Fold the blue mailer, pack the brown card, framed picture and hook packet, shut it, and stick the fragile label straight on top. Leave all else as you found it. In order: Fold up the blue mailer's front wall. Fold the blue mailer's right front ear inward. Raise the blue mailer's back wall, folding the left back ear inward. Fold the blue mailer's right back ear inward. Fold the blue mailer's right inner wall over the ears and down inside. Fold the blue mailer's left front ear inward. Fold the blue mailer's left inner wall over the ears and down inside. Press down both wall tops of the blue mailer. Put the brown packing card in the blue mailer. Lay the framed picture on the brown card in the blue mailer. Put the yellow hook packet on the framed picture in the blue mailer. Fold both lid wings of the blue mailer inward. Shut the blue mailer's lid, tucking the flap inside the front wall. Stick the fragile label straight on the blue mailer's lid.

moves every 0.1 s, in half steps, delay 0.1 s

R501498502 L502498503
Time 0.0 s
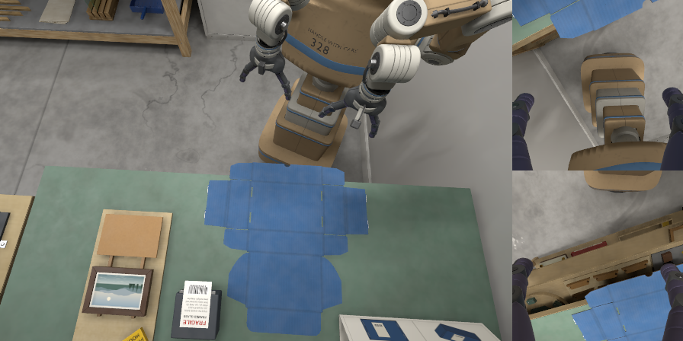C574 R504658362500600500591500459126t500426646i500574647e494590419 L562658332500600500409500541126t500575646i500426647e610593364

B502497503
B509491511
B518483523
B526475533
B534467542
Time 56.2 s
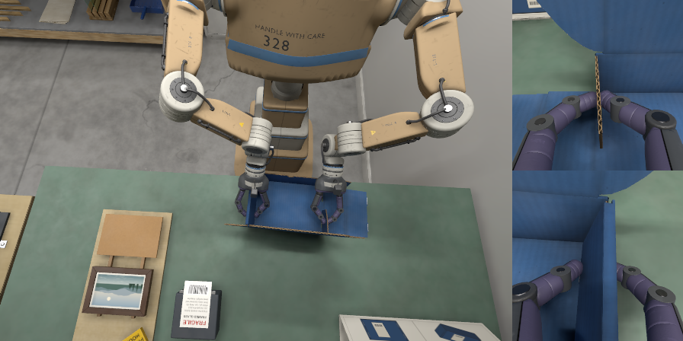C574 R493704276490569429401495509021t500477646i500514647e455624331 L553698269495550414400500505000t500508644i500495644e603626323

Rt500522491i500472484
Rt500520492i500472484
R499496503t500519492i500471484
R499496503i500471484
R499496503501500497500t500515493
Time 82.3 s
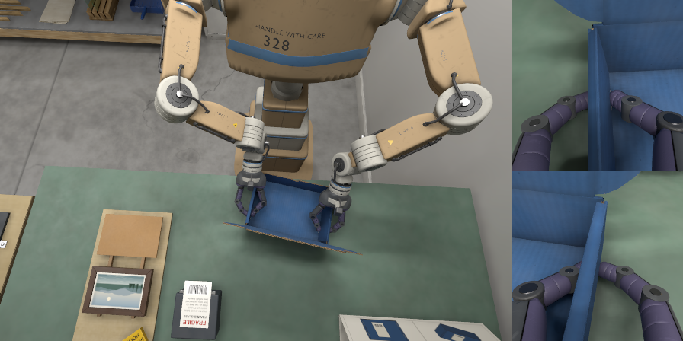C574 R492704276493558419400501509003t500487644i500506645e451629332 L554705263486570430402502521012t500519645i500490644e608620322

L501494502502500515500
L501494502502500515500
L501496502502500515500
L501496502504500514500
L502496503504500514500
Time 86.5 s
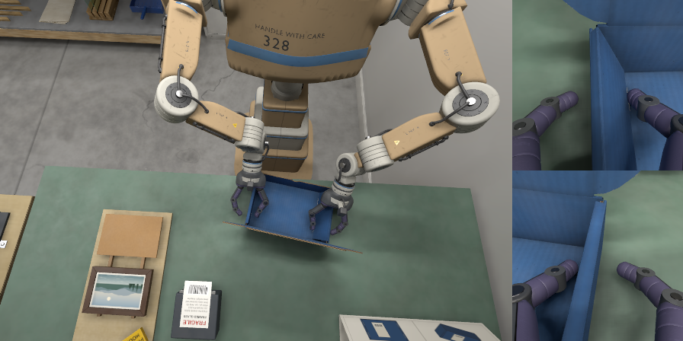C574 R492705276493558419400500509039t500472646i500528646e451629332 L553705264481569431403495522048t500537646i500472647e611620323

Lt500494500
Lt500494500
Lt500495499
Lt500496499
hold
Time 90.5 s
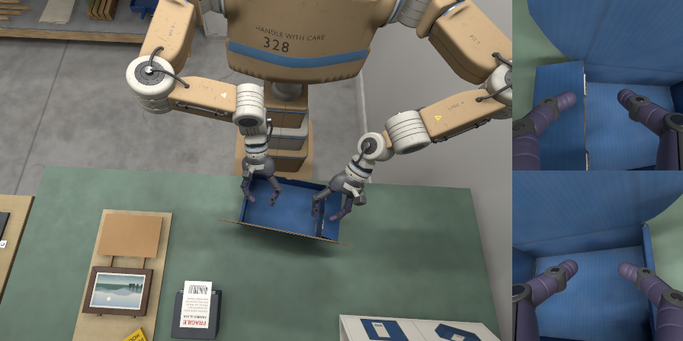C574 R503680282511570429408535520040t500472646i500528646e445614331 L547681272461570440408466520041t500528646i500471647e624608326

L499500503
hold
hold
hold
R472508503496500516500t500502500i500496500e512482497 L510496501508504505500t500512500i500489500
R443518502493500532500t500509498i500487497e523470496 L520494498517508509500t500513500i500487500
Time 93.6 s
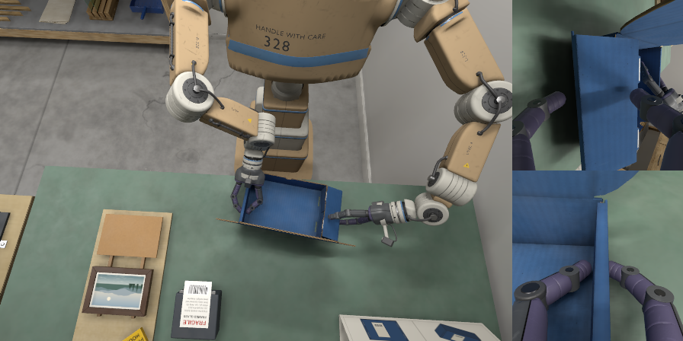C574 R489703279485559421402500519010t500487646i500513647e460625331 L560693270418557493443419511065t500541646i500459647e629627329

Rt500501499i500496498 L467486508496500477500
Rt500508496i500484493 L461480509494500466500
Rt500516491i500471485 L458482508491498461500
Rt500522488i500465479 L457488507486494457500
Ri500466479 L457492502481492456500
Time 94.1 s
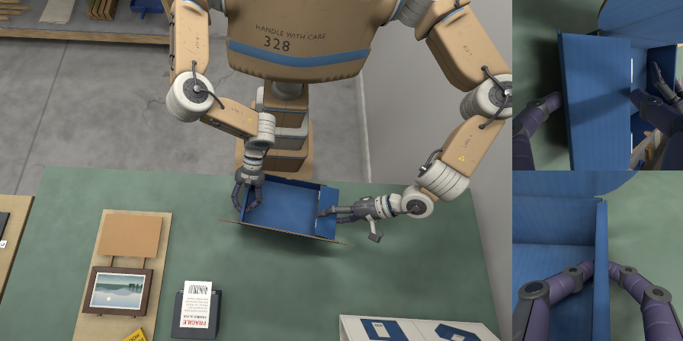C574 R489703279484559421402499519004t500490645i500511647e460625331 L552691271431572490427433514066t500541646i500458647e625618327

L458496500475490459500
L461498497472490465500i500502500
L474498499479492477500i500503500
hold
Li500504500
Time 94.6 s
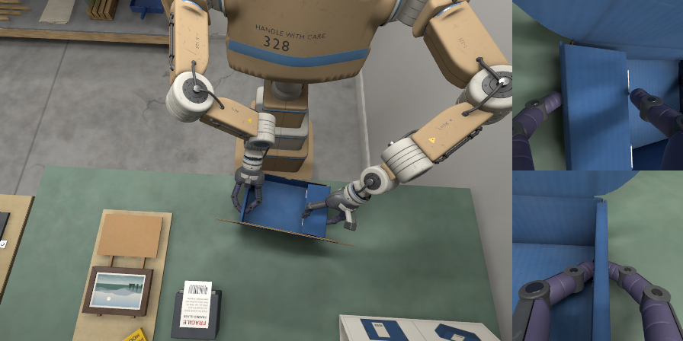C574 R489703279484559421402500519003t500490645i500510647e460625331 L544691270458586469409462518068t500541646i500457647e614609323

hold
L498498501499500498500t500495500i500501500
L501502497488498488500i500500499
L502506492479496477500t500495500i500499500
L502508492475496473500t500498500i500505500
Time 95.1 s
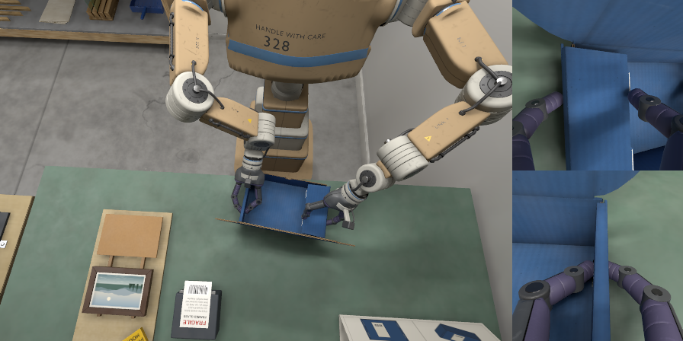C574 R489703278484559421402499519003t500491645i500510647e460625331 L544691270462586466408466518064t500538646i500457647e612608323

L502508492474496471500t500490498i500520498
L504514495480496466500t500481495i500533493
L502518496486498464500t500478494i500536490
L500512500493498476500t500489497i500519495
Lt500491499i500511498
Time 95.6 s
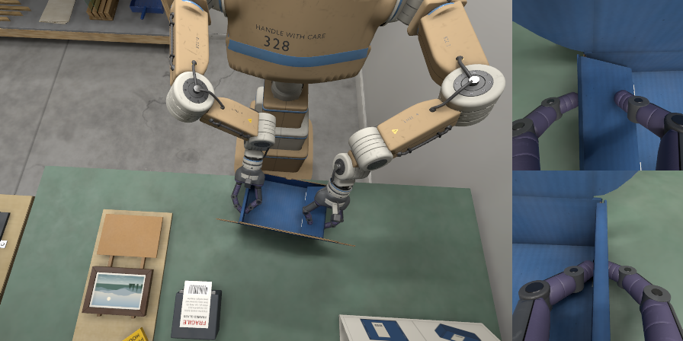C574 R489703278484559421402499519003t500490645i500510647e460625331 L546695267487585449402496520025t500521643i500479643e599607322

L496500505t500496502i500505501
Lt500499502i500501502
Lt500502502i500499502
Lt500504501i500498501
Lt500502501i500501500
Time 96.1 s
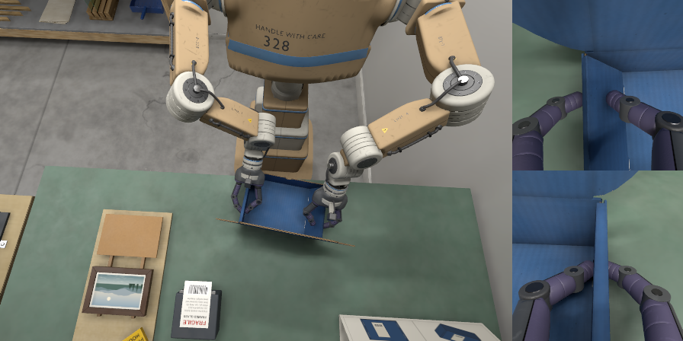C574 R489703278484559421402499519003t500490645i500510647e460625331 L546695267490584447402500519021t500517644i500479645e596607322

Li500501500
Lt500500501i500501500
hold
Lt500500499i500501500
Lt500502500i500498500
Lt500504500i500496500
Lt500510500i500492500
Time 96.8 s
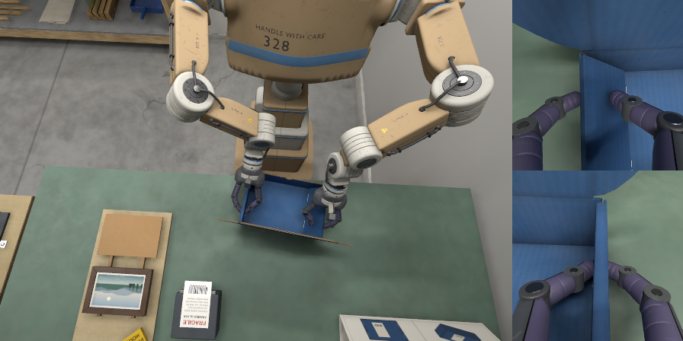C574 R489703278484559421402499519003t500490645i500510647e460625331 L546696267490585448402500519026t500520645i500477646e596607322

Lt500516500i500487500
Lt500517500i500487500
Lt500514500i500494500
Lt500509501i500499501
hold
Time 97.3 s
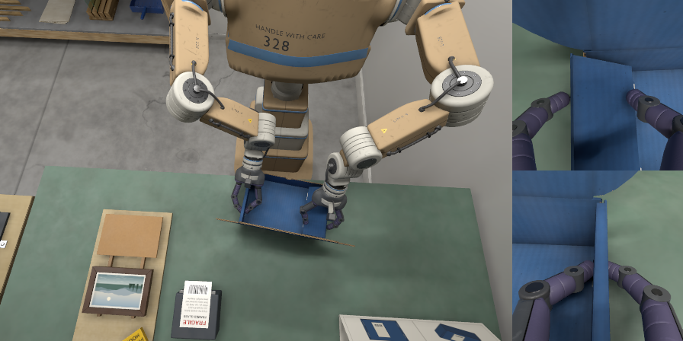C574 R489703278484559421402499519003t500490645i500510647e460625331 L546696267490585448402500519059t500539645i500463646e596608322

Lt500501501
Lt500498501i500501500
Lt500496501
Lt500495500
Lt500494500
Lt500494499
Lt500494499
Lt500494499
L499500503499500498500
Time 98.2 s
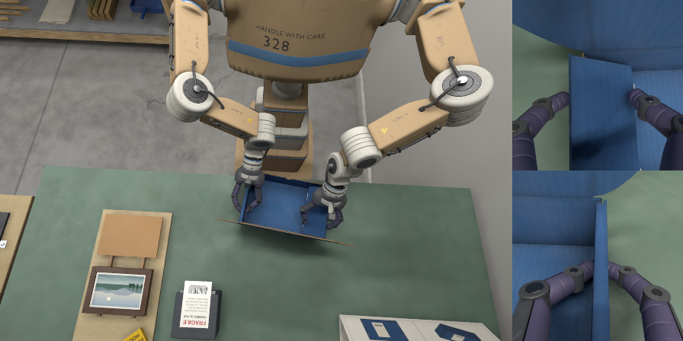C574 R489703278484559421402499519003t500490645i500510647e460625331 L546696267490585448402500519057t500538646i500465647e596608322

L498502504498500497500t500495500
L496504505495500496500t500495500
L496504505494500494500
L496506505494500494500
L496508505491500493500
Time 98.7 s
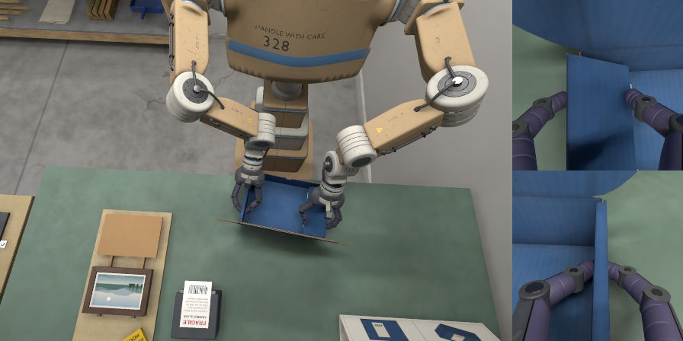C574 R489703278484559421402499519003t500490645i500510647e460625331 L545696267492583445402503519053t500535646i500465647e594608322

L499510505491500493500
hold
L499500503t500501500
hold
hold
L499498503497500499500t500499500i500505500
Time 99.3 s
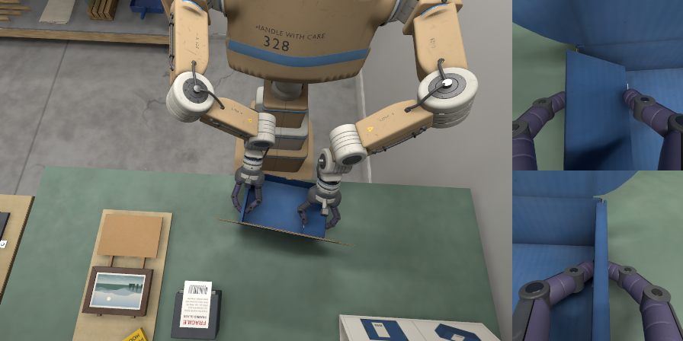C574 R489703278484559421402499519003t500490645i500510647e460625331 L545698267495581441402507518052t500534646i500465647e591609322

L498498504496502500500t500499500
L498500504493502500500t500500501i500505500
L497502502492500498500t500501500i500505500
L497506502491500496500t500495499i500507498
L499508503491500496500t500485496i500520494
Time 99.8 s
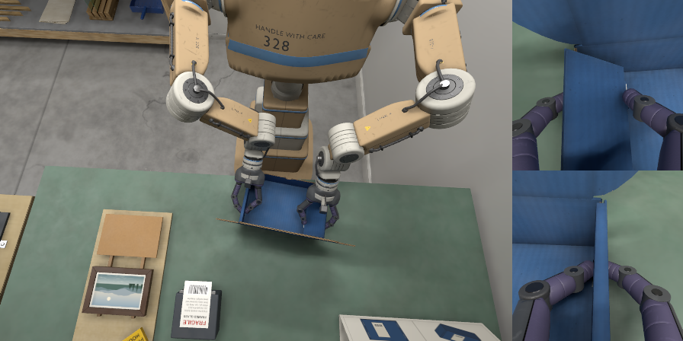C574 R489703278484559421402499519003t500490645i500510647e460625331 L545698268495578437402509519048t500534646i500469647e591610322

L504508502491500493500t500476493i500532488
L504510502491502493500t500478493i500533487
L500512504492502495500t500482494i500532487
L497514507492502498500t500489497i500530488
L495514508493502500500i500529488
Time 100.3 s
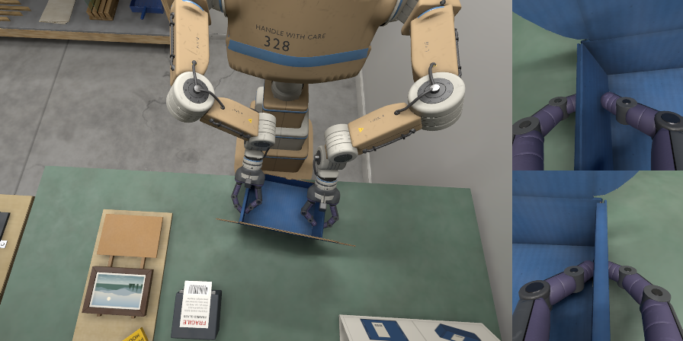C574 R489703278484559421402499519003t500491645i500510647e460625331 L547701267499572431403516518009t500510640i500484642e589613322

L495514508494502501500t500493498i500528488
L495516508497502502500e509524499
L498516508499502505500e522526498
L500516507501502509500t500492497i500525489
L500512504501502509500
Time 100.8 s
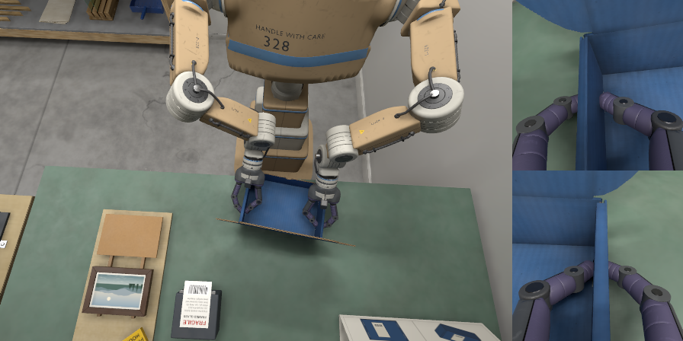C574 R489703279484559421402499519003t500491645i500510647e460625331 L548702267497568427403514518004t500508640i500488643e591616322

L500510504503500510500t500491496
L500510504503500510500i500523489
L502510503503502510500t500488495i500525488
L502508503503502510500
L502508503503500510500
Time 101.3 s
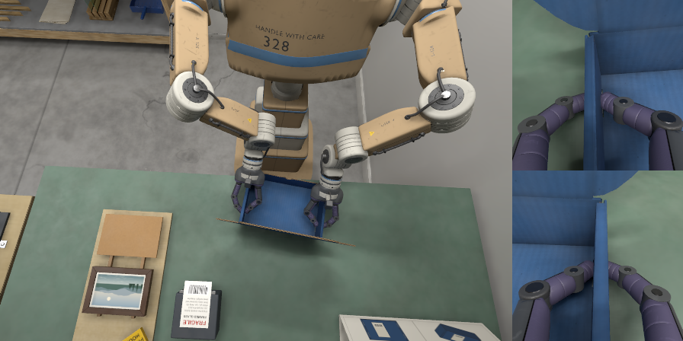C574 R489703279484559421402500519003t500491645i500510647e460625331 L549703267490568428402506519003t500509641i500489643e597616321

L502510503504500511500
L502510503504500511500
L502510503505502513500e534514503
L502510503505502513500e541520503
L504508502504500514500e535518505
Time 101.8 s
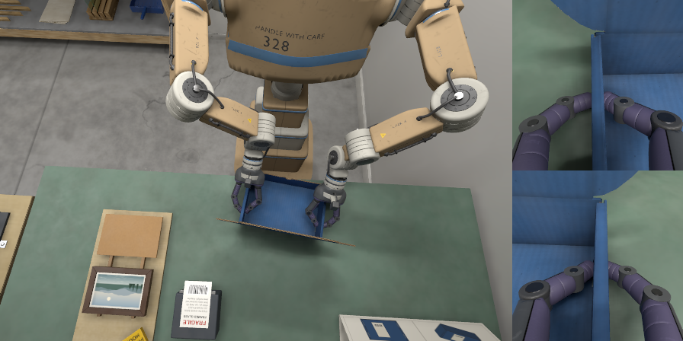C574 R489703279484559421402500519003t500491645i500510647e460625331 L549702267483569429402495519003t500510642i500490643e603616322

L502508503504500514500t500486493i500523489e528512504
L502508503504500514500
L502508503504502514500
L502508503504502514500
L502506503505500513500
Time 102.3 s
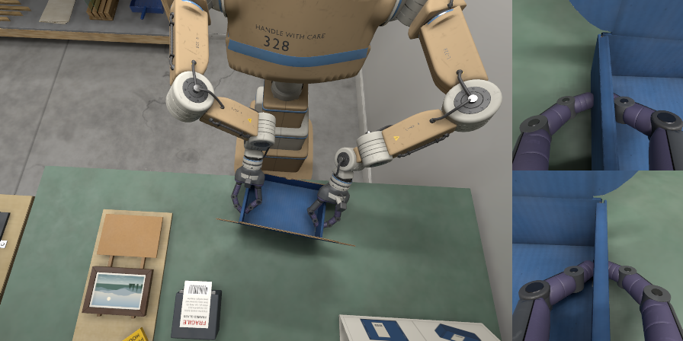C574 R489703279484559421402499519003t500491645i500510647e460625331 L549702267474568431403483519003t500511642i500491643e611618323

L501506502503500510500
L501506502501500506500t500483492i500521490
hold
hold
L499508503496500493500
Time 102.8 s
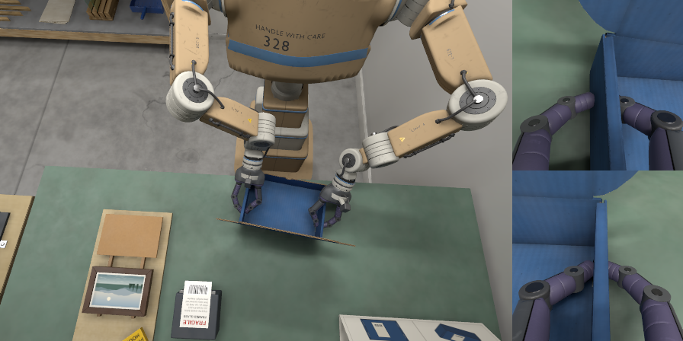C574 R489703279484559421402499519003t500491645i500510647e460625331 L549702267471567432405477518003t500511643i500491643e614619323

L498508504488500484500
L498510504485498479500
L498510504486498480500
L498512504486498480500
L498514504486498480500
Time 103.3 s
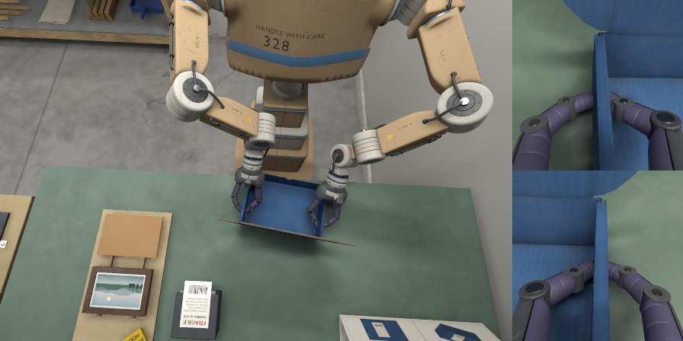C574 R489703279484559421402500519003t500491645i500510647e460625331 L549702267480562424402492519003t500510643i500491643e609620322

L498514504486500488500
L500514504488500496500t500487493i500524487
L500516504490498499500
hold
hold
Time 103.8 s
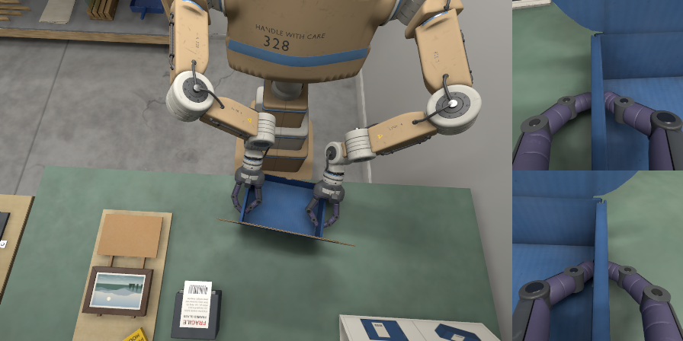C574 R489703279484559421402500519003t500491645i500510647e460625331 L549703267484557419402500519003t500511643i500491643e605622322

hold
Lt500488495i500520490
Lt500493497i500514494
Lt500496499i500509497
Lt500498500i500505498
Lt500500501i500503499
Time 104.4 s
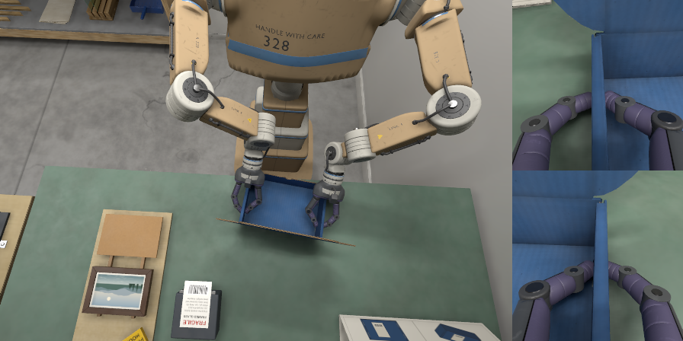C574 R489703279484559421402500519003t500491645i500510647e460625331 L549703267485557420402500519004t500512643i500491643e605622322

Lt500501501i500501500
Li500500501
Lt500499500i500502500
Li500501500
hold
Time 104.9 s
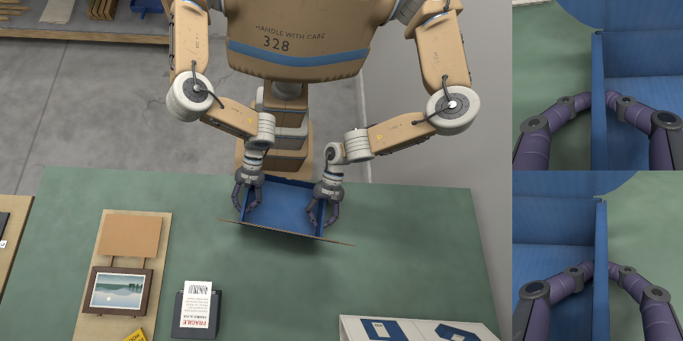C574 R489703279484559421402500519003t500491645i500510647e460625331 L549703267485558420402500518007t500513644i500490644e605623322

Li500501500
Rt500520489i500468480
Rt500510495i500483492 Lt500499500
Rt500499500i500500501 Lt500501500i500500499
Rt500498500i500502500 Lt500503500i500498500
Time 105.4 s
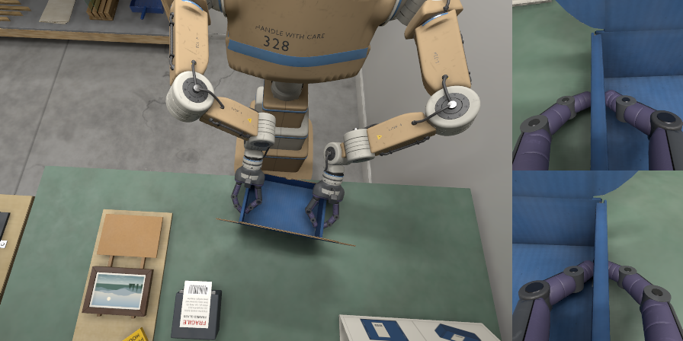C574 R489703279484559421402500519004t500490645i500510647e460625331 L549703267485558420402500518007t500513645i500489645e605623322

Rt500496500i500504500 Lt500505500i500495500
Rt500488500i500512499 Lt500513500i500486501
Rt500482500i500519498 Lt500511501i500486502
Rt500487500i500515499 Lt500509501
Rt500493500i500508500 Li500494501
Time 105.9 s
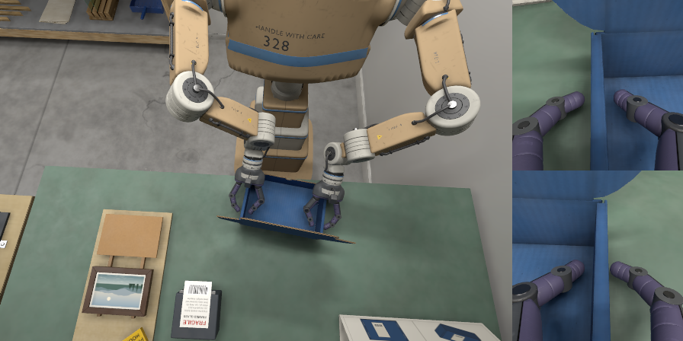C574 R489703279484559421402500519032t500475646i500524646e460625331 L549703267485558420402500518032t500526645i500477646e605623322

Ri500501501
Li500498500
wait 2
R498508501 L498508504
R498506501 L498506504
R498486504495500496500 L499486505496502505500
R496454509503500486500 L499454510507502512500
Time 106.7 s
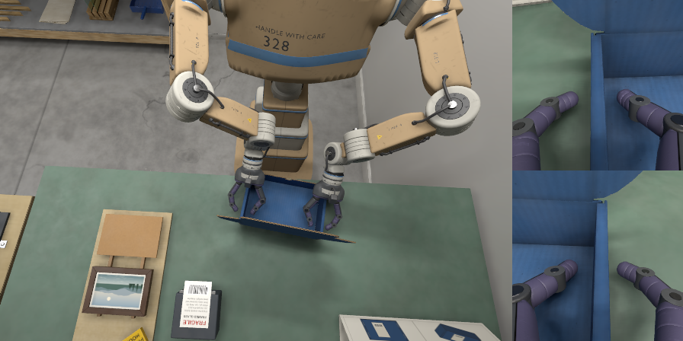C574 R489703279485559421402500519040t500472646i500528647e460625331 L549703267485558420402500518038t500528646i500473646e605623322

R498424513510498478500 L498422513516502516500
R504408519514498473500 L497408518523502519500
R518420522513496464500 L487418524526504529500
R541436522510494450500 L467434531527504542500
R545470517505496450500 L465468530522504545500
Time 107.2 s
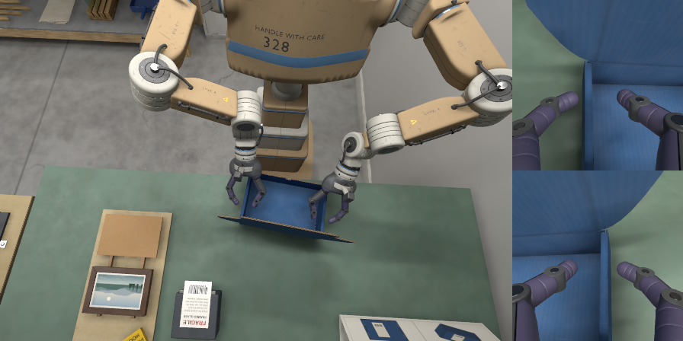C574 R492686282502569427404523518040t500471646i500528647e445611331 L547686272471568433404477519039t500528646i500473646e616611324

R529504510501496462500 L475506520514504536500
R515522505499498475500 L489524509509502523500
R505520504 L497522502
R500514504 L501514502
R501516506i500504501 L502516503i500498501
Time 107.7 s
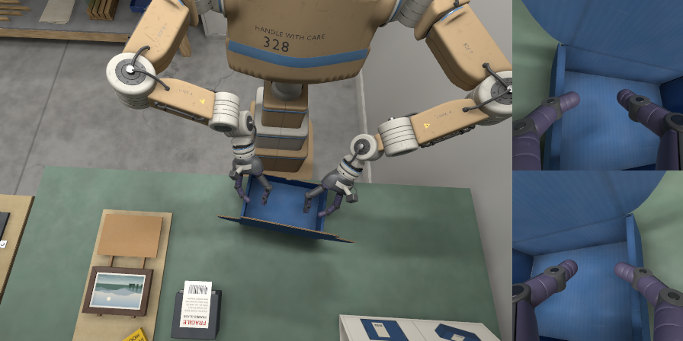C574 R497687283519566427412545517036t500471646i500524646e432616335 L542687275455567440412455517036t500528646i500475645e625616326

R503518505i500506501 L500518504i500496501
Ri500509502 Li500494502
R505516504i500511503 L498518504i500492503
Ri500513503 Li500490503
R506512506i500514504 L496514505i500489504
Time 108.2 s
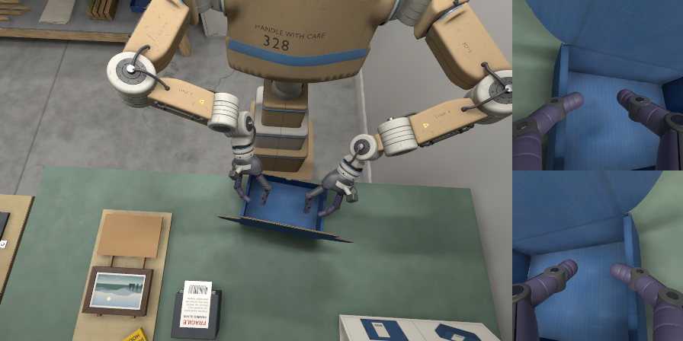C574 R497688283519566427412544517032t500471646i500520644e432617335 L543687275456566440412456517032t500528646i500479644e625617326

R506508506i500516504 L496508505i500487504
R506502506i500517504 L496504505i500486504
R503500505i500518504 L498500504i500486503
R503496505i500518504 L499496503i500486503
R500494504i500517503 L499494503i500487502
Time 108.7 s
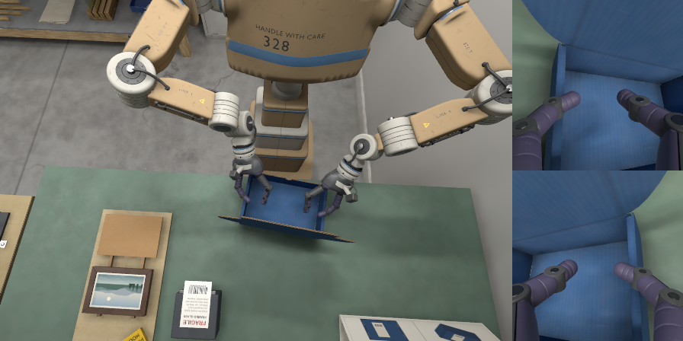C574 R497687283519566428412544517037t500471646i500525646e432616335 L542687275455567440412456517037t500528646i500474647e624616326

R500480504501498506500i500516502 L500480504499500494500i500488502
R499460505505500520500 L502460503496500481500i500489501
R500458504503500521500 L501458502495500480500i500493500
R499474503i500494499 L499474503497500488500i500505498
R499490503i500489498 Li500509498
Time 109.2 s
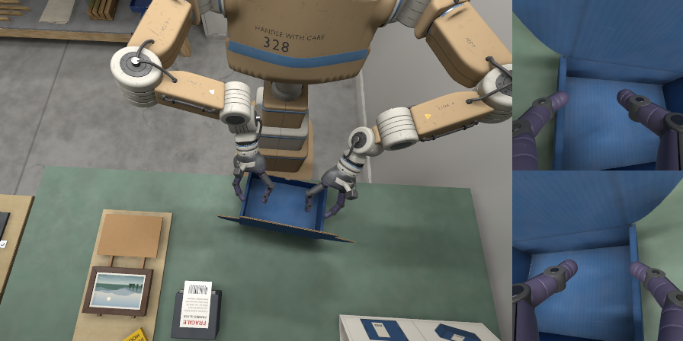C574 R498681284513570429408534517053t500471646i500541649e438610333 L542681275462570439408465518049t500528646i500462649e621610325

Ri500488498 Li500509498
hold
hold
R504504502500502496500 L499502503500500504500
R507512503498502489500 L498512504502500511500
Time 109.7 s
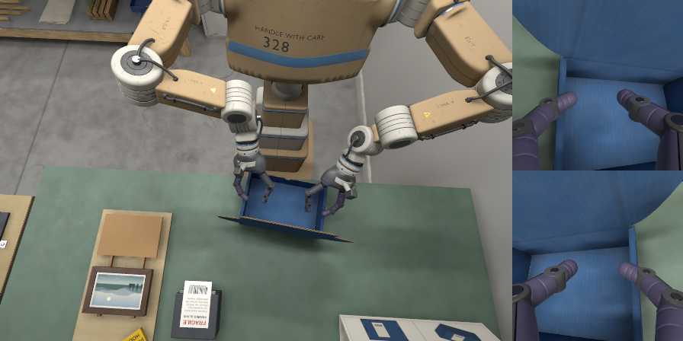C574 R498680284513570429408534517041t500471646i500529647e439609333 L542680275462570439408466518040t500528646i500471646e620609325

R508518502498500485500 L497520502502498515500
R507518500497500483500 L497522502503498517500
R504516502497500488500 L499522503503500512500
R502516503499500494500 L501522502
R499512503 L501518502499500503500
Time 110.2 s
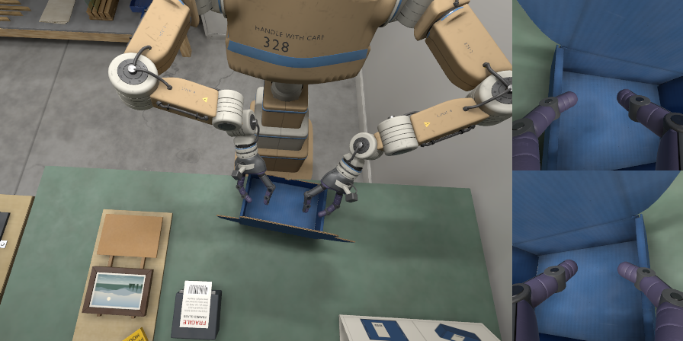C574 R499685283520567428412545517040t500471646i500528647e434615334 L541686275455567441412455516040t500528646i500472646e624615326

R499508503 L499516503
R499506503 L499518505
R499506503 L498520504i500495502
R501506502 L496522505i500493503
R501506502 Li500491504
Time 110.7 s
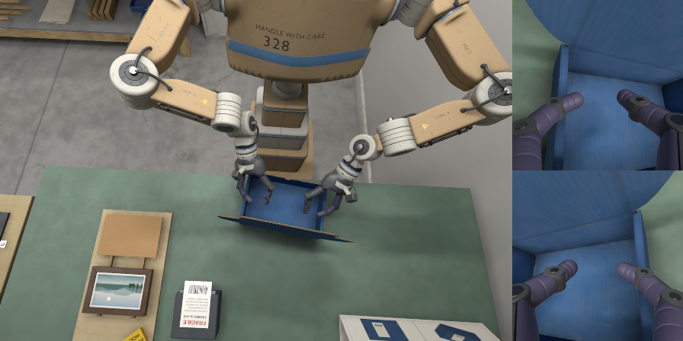C574 R499687283519566428412544517038t500471646i500526646e434617334 L542688275456566439412456516032t500528646i500479644e624618326

L494518506i500488504
Ri500503501 Li500487504
R501502502 L494512506i500485504
R501498502i500504501 L494508506i500484504
R501496502i500505501 L496502505i500483504
